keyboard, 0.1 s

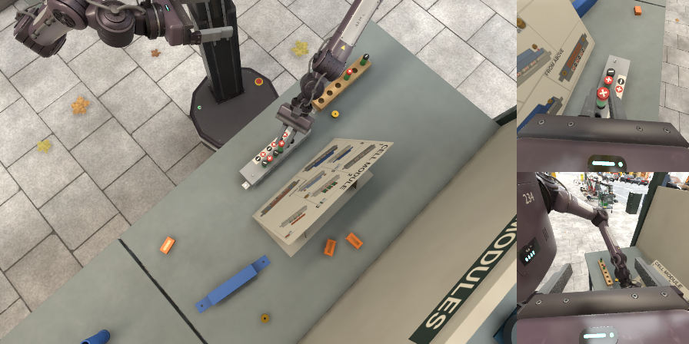R -94 607 512, 86 32 39, 45 -16 -88, 110. L 78 1030 366, -39 69 -61, -84 1 54, 19. Base. Camera 1976, 0 97 25, 100 0 0

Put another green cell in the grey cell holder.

L> f2 x19
